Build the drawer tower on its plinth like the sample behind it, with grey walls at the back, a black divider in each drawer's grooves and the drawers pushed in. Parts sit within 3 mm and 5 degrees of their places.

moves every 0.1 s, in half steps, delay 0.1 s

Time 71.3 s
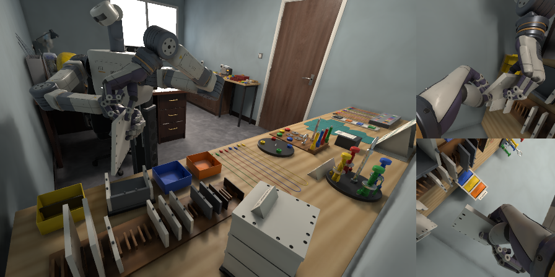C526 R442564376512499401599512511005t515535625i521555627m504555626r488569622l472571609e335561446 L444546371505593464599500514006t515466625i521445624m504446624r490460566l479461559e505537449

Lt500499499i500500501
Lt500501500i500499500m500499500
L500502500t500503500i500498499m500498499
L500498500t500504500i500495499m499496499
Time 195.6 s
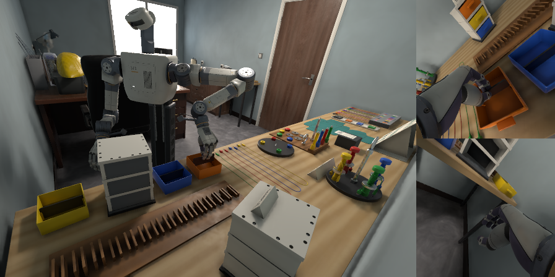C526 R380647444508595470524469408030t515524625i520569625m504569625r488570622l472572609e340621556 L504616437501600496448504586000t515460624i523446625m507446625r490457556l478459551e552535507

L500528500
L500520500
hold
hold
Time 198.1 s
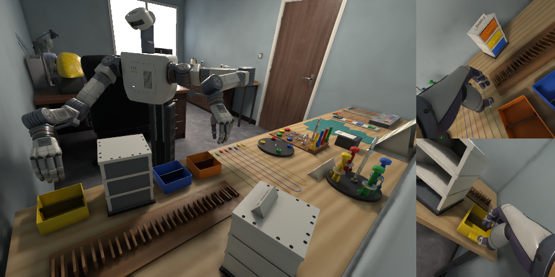C526 R380611379520595476561469427030t515524625i520569625m504569625r488570622l472572609e334587484 L517583421501600496449504586030t515476624i523431625m506431625r490460566l479461559e552532513

R497510494
hold
hold
hold
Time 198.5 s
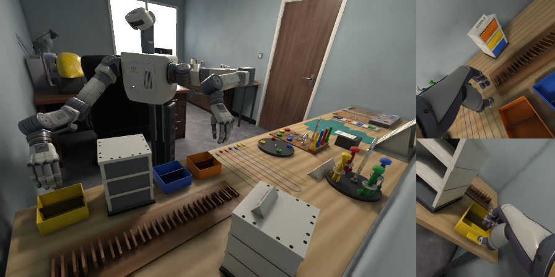C526 R380614376520595476561469427030t515524625i520569625m504569625r488570622l472572609e336586482 L516583421501600495449504586030t515476624i523431625m506431625r490460566l479461560e552531513

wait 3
R500510502
R500522504
R498530504
R500530500
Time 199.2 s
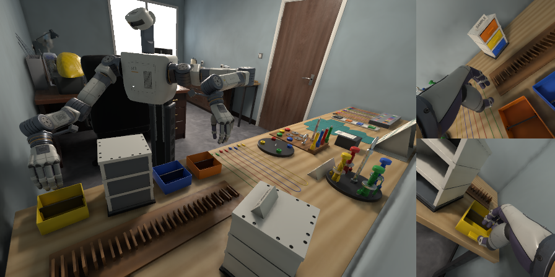C526 R380616377520595476561469427030t515524625i520569625m504569625r488570622l472572609e337588483 L517583421501600495449504586030t515476624i523431625m506431625r490460566l479461560e552531513

R500530500
R500530500
R498520500
hold
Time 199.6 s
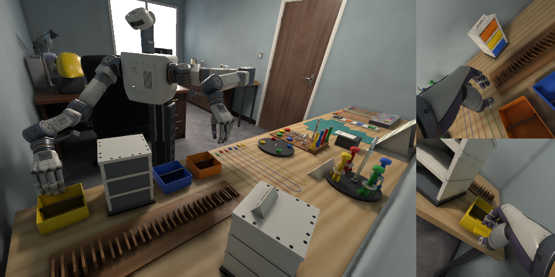C526 R380623377520595476561469427030t515524625i520569625m504569625r488570622l472572609e338589484 L517583421501600495449504586030t515476624i523431625m506431625r490460566l479461560e552531513

hold
hold
Rt501508500i501493500m500492500
hold
Ri500493500m500493500
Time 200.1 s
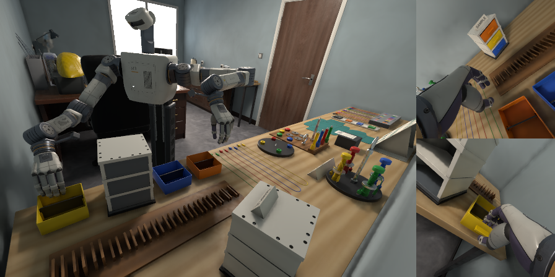C526 R380624377520595476561469427023t516528625i521566626m504566625r488570622l472572609e338589484 L516583421501600495449504586030t515476624i523431625m506431625r490460566l479461560e552531513

Rt500504500
Rt500506499i499495499m500496499
Rt500508499i500493499m500494499
Rt500510497i500492498m500493498
Rt500512497i500491498m500493498
Rt500511497i500491497m500493497
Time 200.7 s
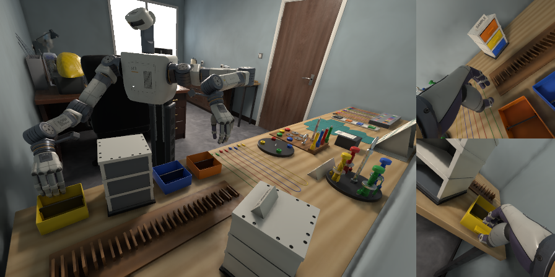C526 R380623377520595476561469427016t516530625i521561626m504561626r488570622l472572609e338589484 L516583421501600495449504586030t515476624i523431625m506431625r490460566l479461560e552531513

Rt500512496i500492497m501493496
hold
hold
hold
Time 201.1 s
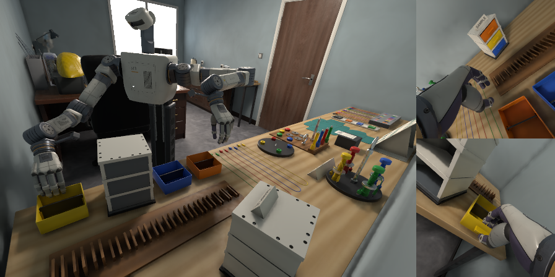C526 R379624377520595477561469427015t516530625i522560625m504560625r488570622l472572609e338589484 L516583421501600495449504586030t515476624i523431625m506431625r490460566l479461560e552531513

hold
R498482502
R491464505
R472446521
R459442543500504500500
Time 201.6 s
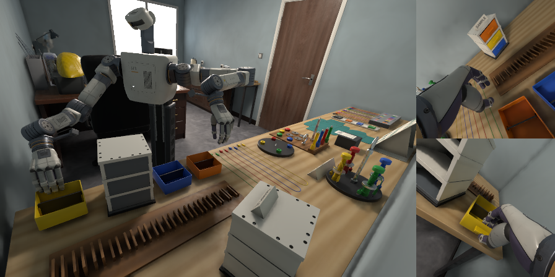C526 R378619378520595477561469427015t515530625i522560625m504560625r488570622l472572609e337589484 L517583421501600495449504586030t515476624i523431625m506431625r490460566l479461560e552531513

R461442567500506500500
R475446583500508500500
R493452595502510500500
R506456600502512500500
